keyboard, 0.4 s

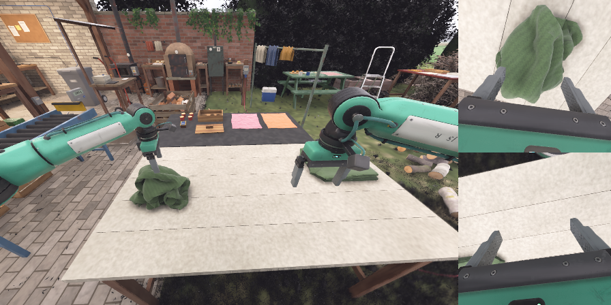R 243 318 297, 0 100 0, -100 0 -4, 110. L -301 414 495, 0 100 0, 25 0 -97, 90. Base. Head -2 36. Camera 601, 0 59 81, 100 0 0

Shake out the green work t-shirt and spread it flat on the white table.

L> a8 f56 s3 e4
